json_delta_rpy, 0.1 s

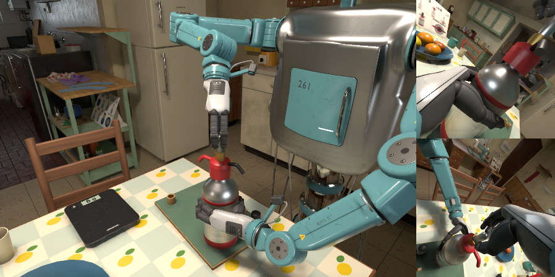R 448 -33 319, 0 1 -100, 70 71 1, 31, tips 15 24 124, 23 70 125, 6 70 125. L 446 -40 133, -48 -86 -17, -87 49 0, 88, tips 15 6 124, 21 -98 125, 3 -97 127. Base. Camera 814 421 594, -53 -73 -42, -80 59 -2

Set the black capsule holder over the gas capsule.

{"right": {"position": {"x": -1.0, "y": 0.5, "z": 7.5}, "grip": 0.39, "thumb": {"thumb_x": -0.1, "thumb_y": -1.9, "thumb_z": 0.0}, "index": {"index_x": 0.1, "index_y": 1.9, "index_z": 0.0}, "middle": {"middle_x": 0.0, "middle_y": 1.4, "middle_z": 0.0}}, "left": {"grip": 0.77}}
